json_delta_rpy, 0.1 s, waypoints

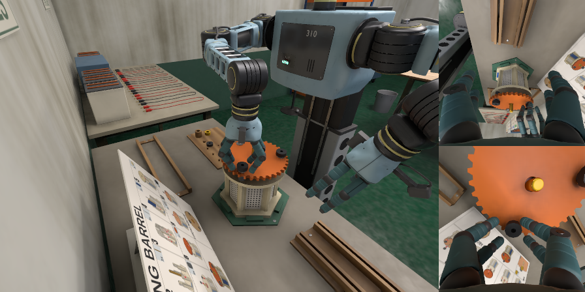R 427 142 192, 0 0 -100, -76 65 0, 32, tips 18 -28 131, 19 20 128, -19 28 131, -19 -21 128. L 320 330 215, 7 -42 -91, 98 17 0, 112, tips 19 66 131, 19 -66 131, -19 -66 131, -19 66 131. Base. Camera 704 511 538, -42 -73 -54, -86 50 -1

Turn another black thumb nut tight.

{"right": {"position": {"x": -4.1, "y": -12.3, "z": 22.3}, "rotation": {"roll": -0.1, "pitch": 0.1, "yaw": -1.1}, "grip": 0.63, "thumb": {"thumb_x": -0.2, "thumb_y": -0.9, "thumb_z": 0.1}, "index": {"index_x": 0.0, "index_y": 38.2, "index_z": -2.0}, "middle": {"middle_x": 0.0, "middle_y": 3.6, "middle_z": 0.4}, "ring": {"ring_x": 0.0, "ring_y": -38.3, "ring_z": -2.3}}, "left": {"position": {"x": -1.2, "y": 0.4, "z": -0.1}, "rotation": {"roll": 0.2, "pitch": 0.1, "yaw": 0.2}, "thumb": {"thumb_x": 0.0, "thumb_y": -0.6, "thumb_z": -0.1}, "index": {"index_x": 0.0, "index_y": -0.2, "index_z": 0.0}, "middle": {"middle_x": 0.0, "middle_y": -0.1, "middle_z": 0.2}, "ring": {"ring_x": 0.0, "ring_y": -0.1, "ring_z": 0.1}}, "base": {"forward": -0.3, "left": -0.1, "turn_left": 0.0}}
